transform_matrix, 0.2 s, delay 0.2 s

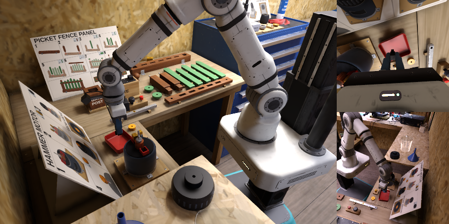R 576 -121 79, -1 1 -100, 7 -100 -1, 13. Camera 636 533 614, -29 -76 -58, -94 34 2
matrix: 0.997 0.072 -0.008 0.576 0.072 -0.997 0.007 -0.121 -0.008 -0.007 -1.000 0.079; gripper: 0.013

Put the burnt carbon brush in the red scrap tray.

matrix: 0.994 0.112 0.000 0.578 0.112 -0.994 0.003 -0.127 0.000 -0.002 -1.000 0.029; gripper: 0.000
